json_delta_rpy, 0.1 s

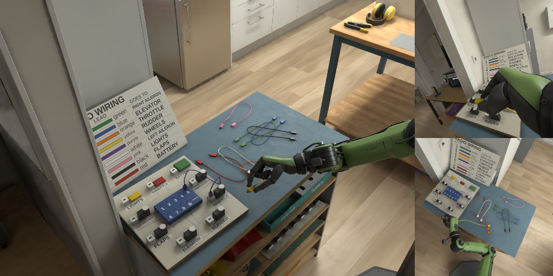R 551 -326 1081, 83 19 -52, 36 -90 25, 2, tips 15 36 124, 16 59 125, 7 45 63, -10 43 57. Base. Camera 975 317 1941, -30 -69 -66, -90 44 -4

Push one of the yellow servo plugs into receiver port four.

{"arm": {"position": {"x": 0.7, "y": 2.1, "z": 2.3}, "rotation": {"roll": -0.1, "pitch": -0.3, "yaw": 0.3}, "grip": 0.00}}
